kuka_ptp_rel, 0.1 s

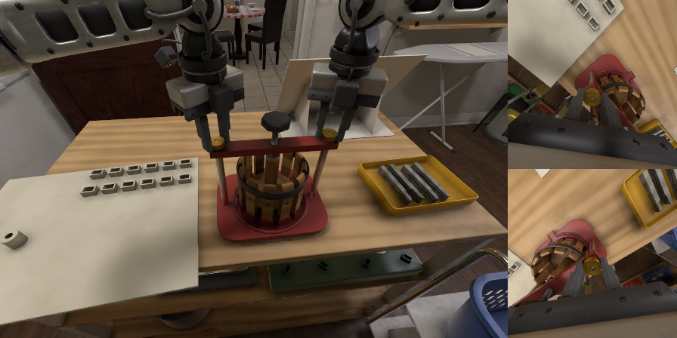R joints 118 24 -114 84 -64 81 63, 489 -109 219, 1 0 -100, -18 -98 0, 30. L joints 103 32 -91 98 -78 95 -65, 441 111 220, 1 0 -100, 75 -66 0, 29. Torso joints 476. Base. Head 5 44. Camera 122 8 462, 71 7 -70, 10 -100 0

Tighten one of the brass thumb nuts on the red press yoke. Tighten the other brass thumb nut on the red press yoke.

R: GRIP(0.0)
L: GRIP(0.0)
